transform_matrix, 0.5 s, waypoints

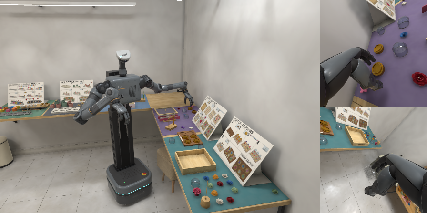R 469 -190 262, -1 -1 -100, 98 21 -1, 63, tips 17 7 124, 27 86 125, 6 86 125, -13 40 66. L 28 796 62, 0 0 -100, -98 -18 0, 68, tips 17 -5 124, 27 -89 125, 6 -89 125, -13 -40 66. Base. Camera 1742 -675 871, -79 50 -35, 54 84 -1
right matrix: -0.205 0.979 -0.006 0.469 0.979 0.205 -0.013 -0.190 -0.012 -0.009 -1.000 0.262; gripper: 0.063; thumb: 0.017 0.007 0.124; index: 0.027 0.086 0.125; middle: 0.006 0.086 0.125; ring: -0.013 0.040 0.066
left matrix: 0.180 -0.984 0.003 0.028 -0.984 -0.180 0.003 0.796 -0.002 -0.003 -1.000 0.062; gripper: 0.068; thumb: 0.017 -0.005 0.124; index: 0.027 -0.089 0.125; middle: 0.006 -0.089 0.125; ring: -0.013 -0.040 0.066
base: 0.000 0.000 0.000

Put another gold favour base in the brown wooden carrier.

right matrix: -0.205 0.979 -0.007 0.469 0.979 0.205 -0.014 -0.190 -0.012 -0.009 -1.000 0.262; index: 0.027 0.087 0.125
left matrix: 0.179 -0.984 0.001 0.052 -0.984 -0.179 0.003 0.806 -0.003 -0.001 -1.000 0.063; thumb: 0.017 -0.004 0.124
